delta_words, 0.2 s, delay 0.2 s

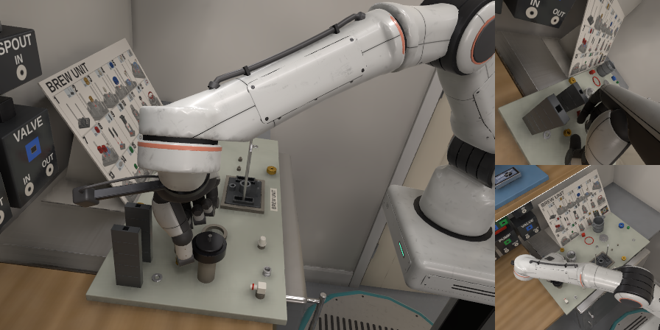R -59 438 444, 18 98 -3, -28 8 96, 13, tips 24 42 154, 24 92 157, 9 62 105, -14 57 94, -30 56 84. Base. Camera 1342, 6 51 86, 99 -12 0

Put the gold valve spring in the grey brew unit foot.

R down 6 away 1 tipaway 0t500500500i500499500m500500500r500500500l500500500 B500500500
